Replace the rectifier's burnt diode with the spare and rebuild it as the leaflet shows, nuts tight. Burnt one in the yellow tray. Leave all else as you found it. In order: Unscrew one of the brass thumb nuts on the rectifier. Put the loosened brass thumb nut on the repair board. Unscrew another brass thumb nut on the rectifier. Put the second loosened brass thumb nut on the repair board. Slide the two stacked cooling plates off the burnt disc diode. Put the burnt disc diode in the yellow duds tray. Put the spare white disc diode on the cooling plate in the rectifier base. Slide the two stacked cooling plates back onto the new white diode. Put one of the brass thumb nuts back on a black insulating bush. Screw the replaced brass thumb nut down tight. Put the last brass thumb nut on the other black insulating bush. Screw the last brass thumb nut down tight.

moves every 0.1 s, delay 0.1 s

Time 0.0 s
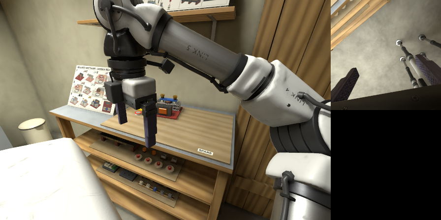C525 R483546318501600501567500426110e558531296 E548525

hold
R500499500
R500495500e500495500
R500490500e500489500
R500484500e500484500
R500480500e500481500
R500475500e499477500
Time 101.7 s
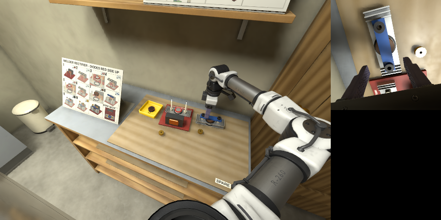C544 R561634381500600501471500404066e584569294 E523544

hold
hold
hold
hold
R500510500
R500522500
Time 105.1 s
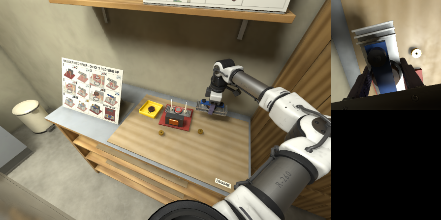C544 R560626381500600500471500404052e584565293 E523544

R449488523
R446495524
R445500524
R447503523
R455503520
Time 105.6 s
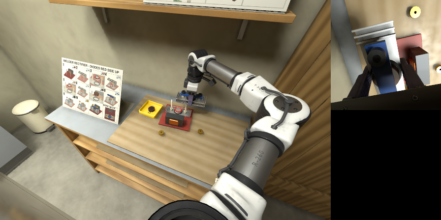C544 R534622393500600500471500404052e571563309 E523544

R466502515
R482500508
hold
R500498500
hold
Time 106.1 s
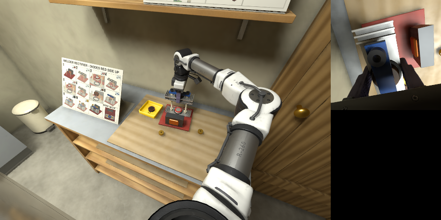C544 R522624398500600500471500404052e562564317 E523544

hold
R500500499
R501503499
R501508499
R500512500
R499516500
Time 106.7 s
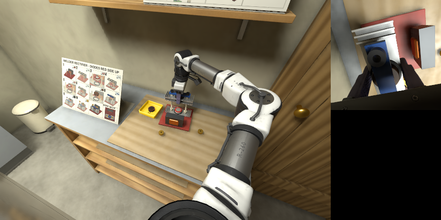C544 R523626398500600500471500404052e562565317 E523544

R499518500
R500519500
R500519500
R500519500
R500519499
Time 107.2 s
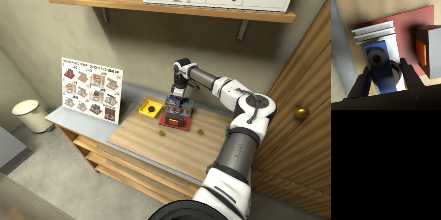C544 R522636398500600500471500404052e562570318 E523544

R500515499
R500510499
R500504500
R500502500
hold
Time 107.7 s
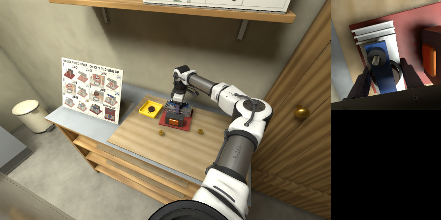C544 R522643398500600500471500404052e562574318 E523544

hold
R500500500500500500510
hold
hold
hold
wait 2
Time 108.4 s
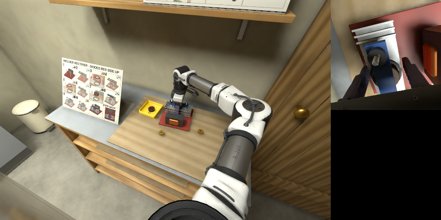C544 R522644398500600500471500404062e562574318 E523544

R500489500
R500475500
R500460500
R499453498500499500480
R497456494500495500500
R492466487500490500500
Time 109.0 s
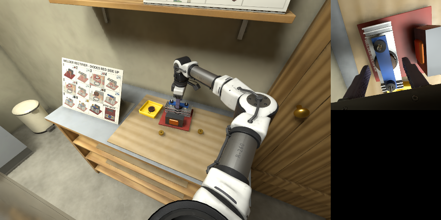C544 R522630398500600500471500404062e562567318 E523544

R483483474500481500500
R476496463499472500500
R472507456499468500500
R471513455499467500500
R471519456499467500500
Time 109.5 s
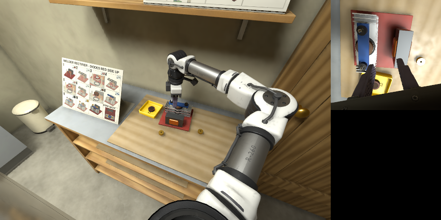C544 R513622384500600501507501400042e567562312 E523544

R471522457499466501500
R474527461500466501500
R478531465500468500500
R485532476500474500500
R491528487499481500500
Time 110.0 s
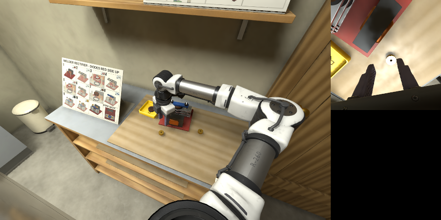C544 R500634364500600501561500421042e571567310 E523544

R496518495499490501500
hold
R500501500500500500500
hold
R500502500
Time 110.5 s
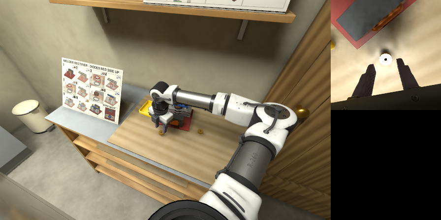C544 R497642360500600500574500433042e571571310 E523544

R501511500
R501521500
R500524501
R500520501
R500511500
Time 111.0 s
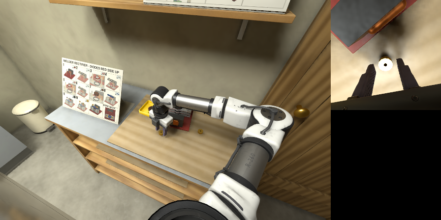C544 R497648360500600500574500433042e571575311 E523544

hold
hold
R500500501500500500460
R500500501500500500460
R500500500500500500460
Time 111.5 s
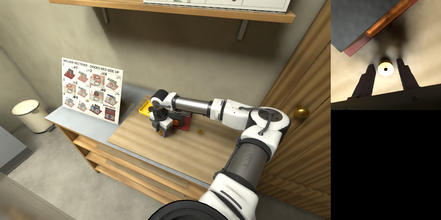C544 R497651361500600500574500433042e571576311 E523544

R501500500500500500464
hold
R500500500
hold
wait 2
R500488500500498500500
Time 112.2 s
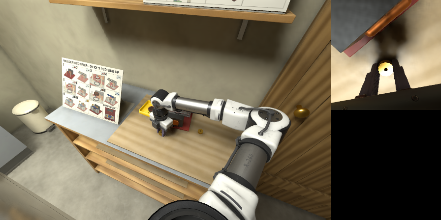C544 R497651360500600500574500433025e571576311 E523544

R501475502500495500500
R503463509500489500500e501484498
R506458517500483500500e497485501
R509458528500479500500
R512462535500478500500
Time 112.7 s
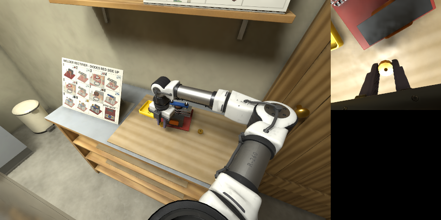C544 R499636365500600500585500447025e571571311 E523544

R514467541500479500500
R516472544501479500500
R517476547501478500500
R517480547501478500500
R515489544501478500500
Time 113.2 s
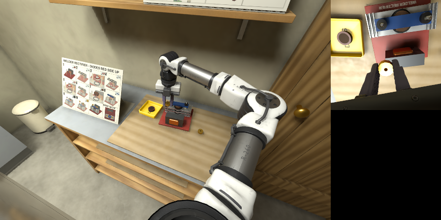C544 R507621387499600499599500483025e564566316 E523544

R514500539501479499500
R510513528501483499500
R506519516501487499500
R502516506501493500500
R500507502
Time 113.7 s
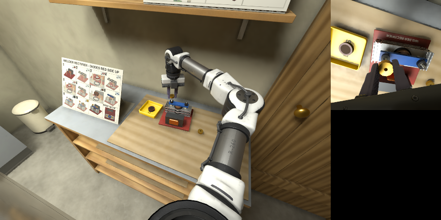C544 R513624401500600500599500513025e556568322 E523544

hold
hold
R500501500
R500503500
R500506500
R500508500
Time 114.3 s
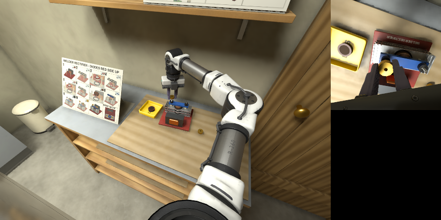C544 R512625401500600500599500514025e556569322 E523544

R500508500
R500507500
hold
hold
R500502500500515500500
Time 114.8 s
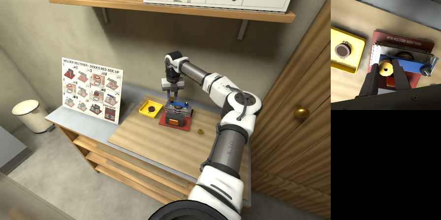C544 R512628401500600500599500514025e556571323 E523544

R500502501500531500500
R500502501500547500500
R501502501500556500500
R501501500500562500500
R501501500499563500500
